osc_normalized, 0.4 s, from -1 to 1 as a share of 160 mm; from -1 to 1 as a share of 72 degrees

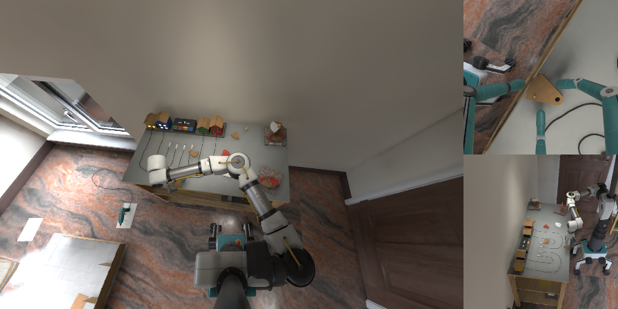R 432 332 32, 0 0 -100, 100 -10 0, 57, tips 0 -35 199, 30 18 199, -30 18 199. Base. Camera 144 -1 965, 46 -1 -89, -2 -100 0

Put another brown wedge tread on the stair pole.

[0.001, -0.001, -0.075, 0.000, 0.000, 0.000, 0.54, 0.000, 0.036, 0.001, -0.038, -0.026, -0.003, 0.049, -0.029, -0.003, 0.000, 0.000, 0.000]
